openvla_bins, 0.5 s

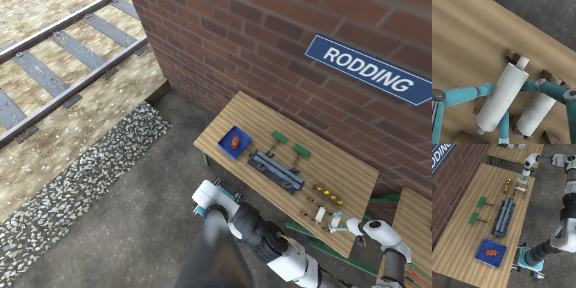R 760 507 929, 0 36 93, -79 -57 22, 41, tips 0 -22 201, 25 14 200, -25 15 199. Base. Camera 1119, -1 -37 -93

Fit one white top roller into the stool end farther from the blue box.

72 57 127 128 128 128 38 128 128 128 128 128 128 128 128 128 128 128 128
